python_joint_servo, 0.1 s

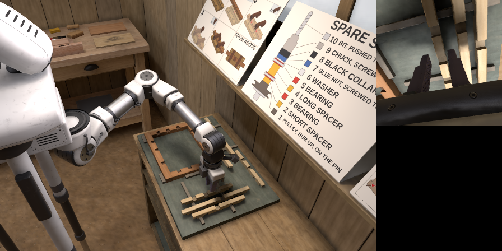R joints -34 101 99 113 84 77 105, 664 -164 873, 0 0 -100, -4 -100 0, 27. Torso joints 630. Base. Camera 271 -795 1770, 33 70 -63, 90 -43 0
arm.servo_j([-0.601, 1.755, 1.732, 1.977, 1.461, 1.352, 1.836])
arm.gripper.move(0.027)
torso.move(0.630)
base.move(0.000, 0.000, 0.000)

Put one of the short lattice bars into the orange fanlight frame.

arm.servo_j([-0.591, 1.725, 1.775, 1.972, 1.504, 1.324, 1.829])
